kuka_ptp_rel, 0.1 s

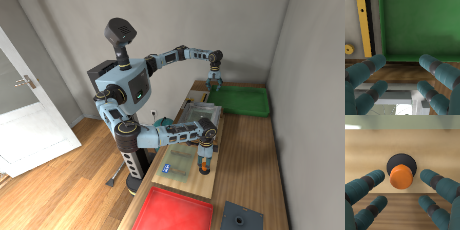R joints 89 42 -100 80 91 -80 -52, 547 -238 84, 0 0 -100, 0 100 0, 40, tips 19 -28 131, 19 28 131, -19 29 131, -19 -28 131. L joints 91 61 -86 93 -89 94 33, 503 321 180, 0 0 -100, 100 0 0, 38, tips 19 27 131, 19 -27 131, -19 -27 131, -19 27 131. Torso joints 733. Base. Camera 623 -715 756, -33 72 -61, 94 33 -11

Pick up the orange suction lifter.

R: PTP_REL {A1 -0.67, A2 -0.20, A3 -0.11, A4 -0.36, A5 -0.33, A6 0.63, A7 -0.07}
R: GRIP(30.7)
L: GRIP(38.0)
